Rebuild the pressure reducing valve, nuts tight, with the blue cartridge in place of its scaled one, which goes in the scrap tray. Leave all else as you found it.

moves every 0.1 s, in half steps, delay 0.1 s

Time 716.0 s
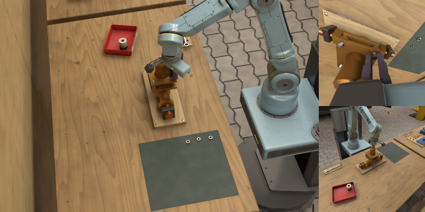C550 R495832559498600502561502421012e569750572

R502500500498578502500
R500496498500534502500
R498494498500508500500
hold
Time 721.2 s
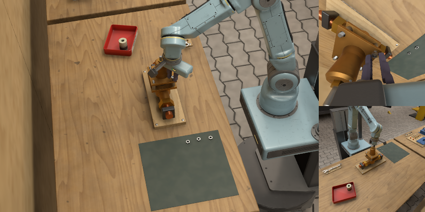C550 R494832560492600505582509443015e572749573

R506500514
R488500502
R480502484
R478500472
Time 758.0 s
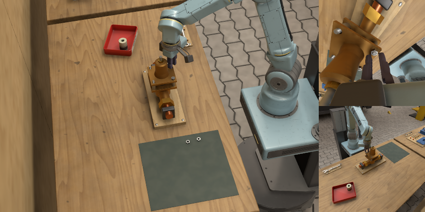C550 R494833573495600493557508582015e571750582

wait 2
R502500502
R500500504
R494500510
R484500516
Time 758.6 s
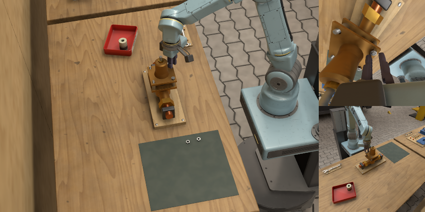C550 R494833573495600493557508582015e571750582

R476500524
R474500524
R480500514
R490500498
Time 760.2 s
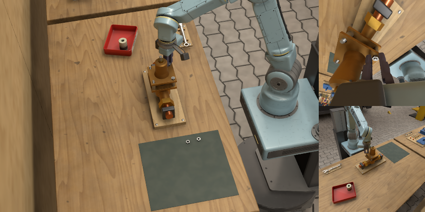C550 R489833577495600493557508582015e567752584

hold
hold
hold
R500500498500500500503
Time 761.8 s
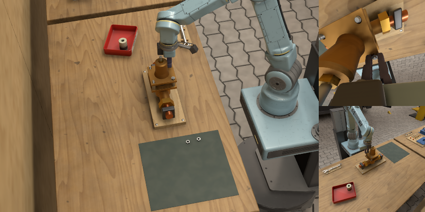C550 R492834575498600498510503599012e568751584

R496500502500594496500
R498500502498594498500
R498500502498592498500
R498500502498592498500
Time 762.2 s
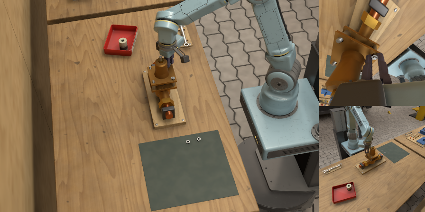C550 R491834575498600498572503569012e567751582

R498500502498586498500
R500500502500554498500
hold
R502500502500504500500
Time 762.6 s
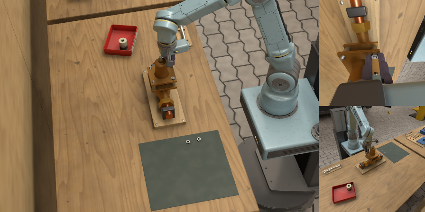C550 R491834575498600498596502528013e567751580

hold
R502500502500500500510
R502500502500500500507
hold
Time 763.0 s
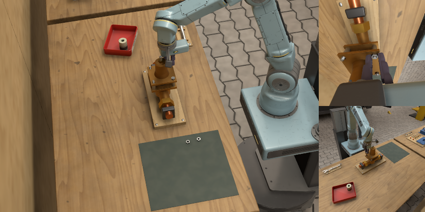C550 R491834575498600498596502526022e567751580

R502500502
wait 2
R500498502
R498494500
R498474500
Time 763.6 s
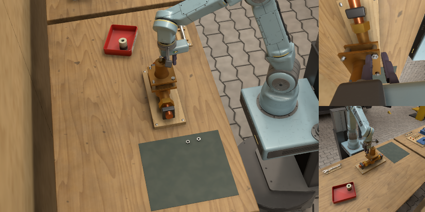C550 R491833575498600498597502526020e567751580

R498450498e514494502
R500418496500496500500e522492500
R502396490500488500500
R510402468500464500500
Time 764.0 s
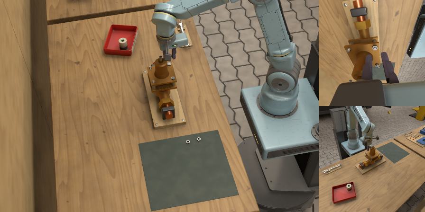C550 R490819575498600498596502528020e571750579

R516422446500436500500
R520462426500412500500
R522496414502398500500
R524524410502394500500
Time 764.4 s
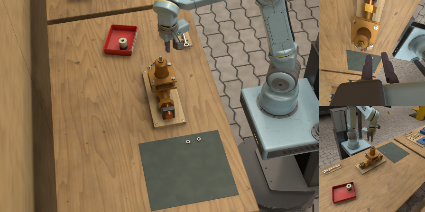C550 R494806562499600498568502573020e575748576

R524538410500392500500
R524544410500392500500
R526546410500394502500
R526546410500394502500
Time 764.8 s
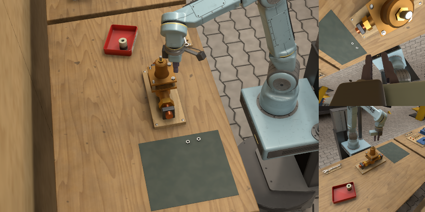C550 R499813545500600499503501600020e574749574

R524546410500394502500e470508496
R522558412500394502500e458514498
R524570416498398502500e448518494
R522586424498412500500
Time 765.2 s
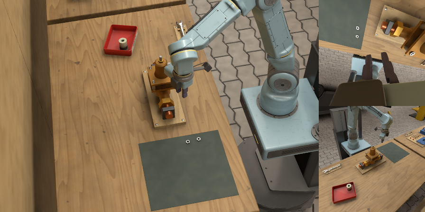C550 R505826523499600500423500564020e565752572

R516602438498428500500
R510612460498452500500
R506612478500472502500
R502598490500488502500
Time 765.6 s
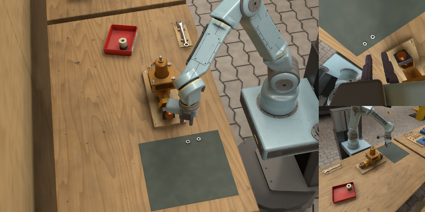C550 R509849511500600499402500520020e549759568

R500574498
R500546502
R500524502500500500500
R500510500
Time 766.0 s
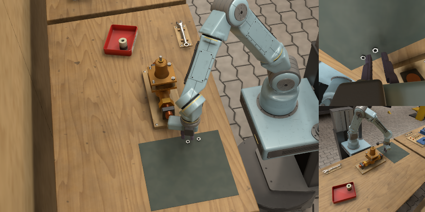C550 R509863510500600499401500517020e543763566

hold
R500502500
hold
hold
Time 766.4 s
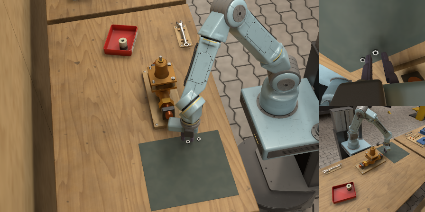C550 R509864510500600499401500517020e543763566

hold
R500510500
R500518500
R496518500
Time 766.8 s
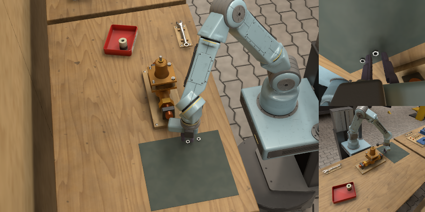C550 R509866510500600499401500517020e542764565

R496512500
R496506500
hold
R500500500
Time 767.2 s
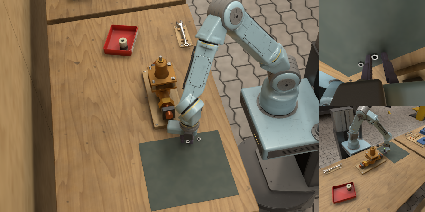C550 R508868510500600499401500517020e541765565

R500500500500500500488
hold
hold
hold
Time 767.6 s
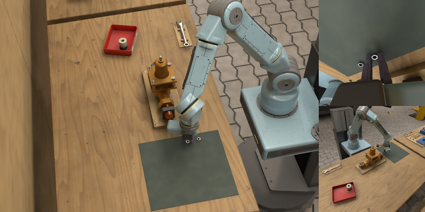C550 R508868510500600499401500517012e541765565

hold
hold
R500500500500500500490
hold
hold
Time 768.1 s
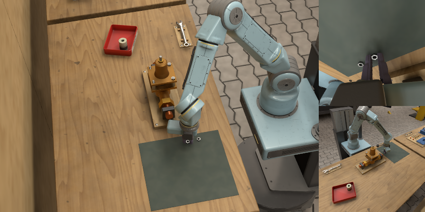C550 R508868510500600499401500517012e541765565

hold
hold
R502478500
R500452500e524484518
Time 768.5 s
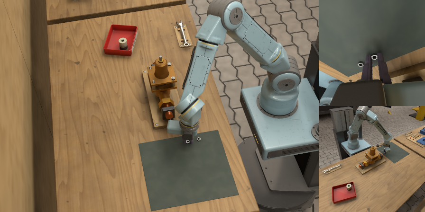C550 R509868510500600499401500517012e542764565

R498422506e538474524
R492402514500498500500
R488392526500496500500
R478396540500494498500
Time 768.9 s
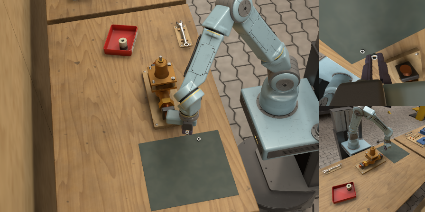C550 R508849512499600499401499516012e552757571

R470402558500494498500
R466414568500492498500
R460426578500490498500
R456434586500490498500
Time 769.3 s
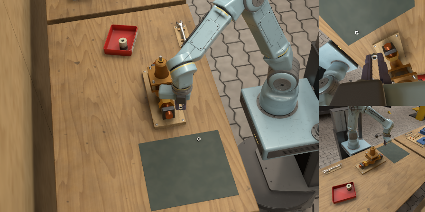C550 R501828525500600498401500510012e561753577

R454436592500488500500
R454438590500488500500e500504534
R454442588500490498500
R454442592500488498500
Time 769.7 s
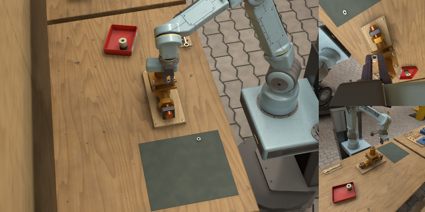C550 R492816542500600498400501503012e562753582

R454446592500488498500
R454460592500488500500
R458494582500490500500
R464530568500492498500
